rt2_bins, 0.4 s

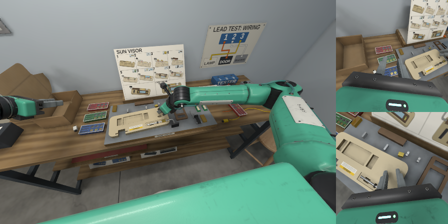R 582 -67 74, 45 40 -80, 68 -74 2, 23. L 558 365 240, 73 -34 -59, -42 -91 -1, 30. Base. Head -12 48. Camera 132 -15 560, 65 -14 -74, -20 -98 0

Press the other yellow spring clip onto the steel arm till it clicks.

0 146 128 128 133 135 183 202 128 128 128 128 128 128 186 128 128 128 128 128
